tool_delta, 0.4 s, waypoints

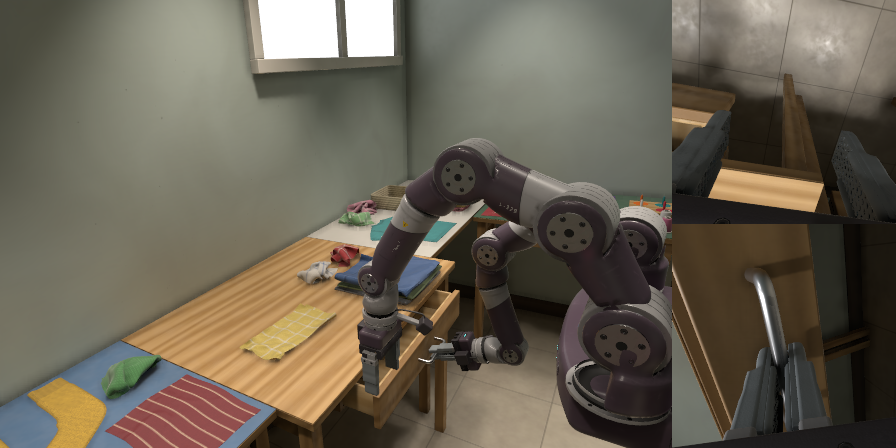R 234 782 1100, -79 34 51, 29 94 -18, 10. L 55 593 768, -1 100 0, -54 0 -84, 80. Base. Camera 1485, -2 32 95, 100 7 0

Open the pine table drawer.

R500507484499500500490 L500500500 B500500500
